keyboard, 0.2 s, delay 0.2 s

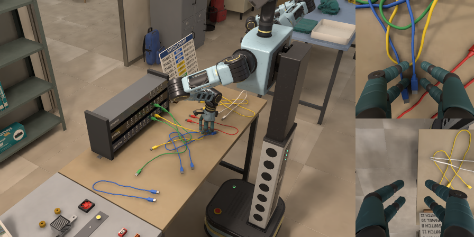R 427 983 1981, 0 100 0, -53 0 -85, 37, tips 19 -27 131, 19 27 131, -19 27 131, -19 -27 131. L 150 1198 1538, -17 98 -5, -24 1 97, 20, tips 18 18 131, 19 -18 130, -19 -18 130, -19 18 131. Base. Camera 1219, 0 59 81, 100 0 0

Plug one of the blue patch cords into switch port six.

L> x7 thumb 0 -5 0 index 0 4 0 middle 0 5 0 ring 0 -5 0
